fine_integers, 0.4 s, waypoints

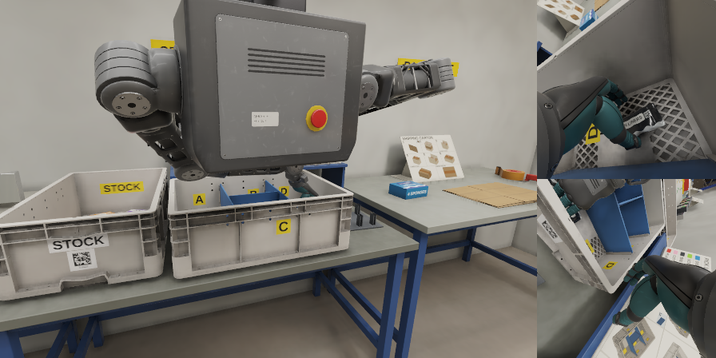R 495 -447 294, 59 -26 -76, 8 96 -27, 70, tips 15 4 125, 24 89 125, 6 90 126, -10 40 66. L 298 -303 94, -3 17 -99, -15 97 17, 78, tips 15 -1 124, 21 -94 125, 4 -93 125, -12 -94 122. Base. Camera -525 239 497, 88 -41 -25, -42 -91 1
49527,-44727,29367,-73,24753,-3708,7006,1454,423,12467,2404,8895,12515,609,8963,12552,-1008,4037,6596,29819,-30291,9441,2320,-31060,-2628,7773,1467,-77,12418,2080,-9367,12543,368,-9335,12520,-1214,-9414,12195,0,0,0

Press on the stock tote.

49563,-44729,29350,-69,24756,-3711,7003,1459,430,12469,2398,8954,12591,606,8978,12554,-1012,4061,6583,31670,-29065,21905,4482,-31805,3367,7788,1472,-70,12420,2076,-9371,12482,372,-9357,12521,-1210,-9437,12193,4,5,1
